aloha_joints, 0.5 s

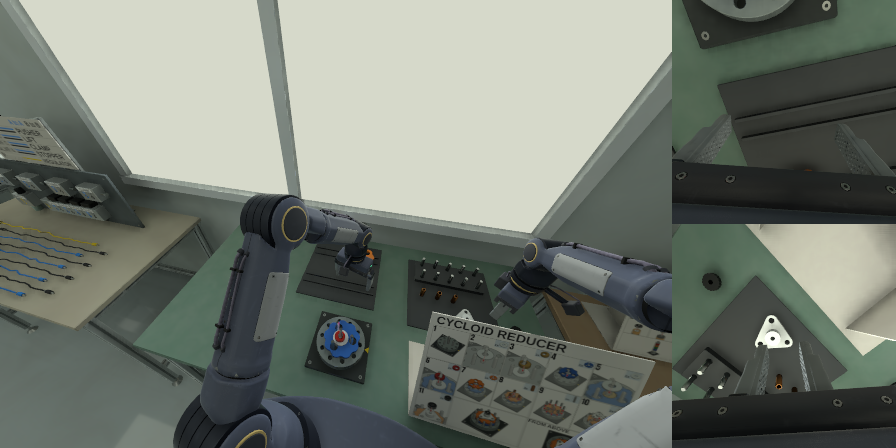R joints 12 25 0 94 -23 59 -51, 470 -333 183, 0 0 -100, -78 63 0, 32. L joints -17 52 -4 83 -20 52 11, 531 83 93, -1 0 -100, 29 96 0, 109. Torso joints 589. Base. Camera 56 20 762, 73 19 -65, 25 -97 0
[-0.301, 0.911, -0.078, 1.455, -0.356, 0.903, 0.194, 1.00, 0.204, 0.437, 0.004, 1.640, -0.402, 1.028, -0.887, 0.29, 0.589, 0.000, 0.000, 0.000]

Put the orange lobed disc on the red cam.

[-0.222, 1.264, -0.086, 0.793, -0.291, 1.168, 0.182, 1.00, 0.205, 0.436, 0.004, 1.640, -0.401, 1.029, -0.888, 0.29, 0.589, 0.000, 0.000, 0.000]
